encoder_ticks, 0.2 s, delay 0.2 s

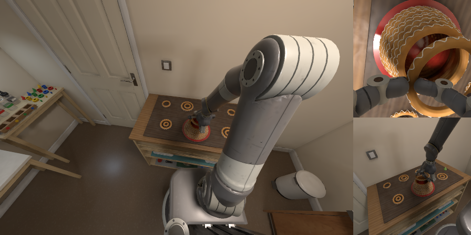R joints 12 17 11 134 -14 20 0, 491 -15 163, 21 0 -98, 98 1 21, 6, tips 0 -16 158, 30 95 176, 0 13 161, -30 95 176. Torso joints 861. Base. Camera 14 157 872, 61 0 -79, 0 -100 0
2190,2237,2172,3577,1890,2276,2052,6,0,-16,158,30,95,176,0,13,161,-30,95,176,861,0,0,2048

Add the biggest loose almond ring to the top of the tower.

2167,2253,2161,3585,1885,2250,2080,0,0,-9,154,30,94,177,0,0,154,-30,95,175,861,0,0,2048
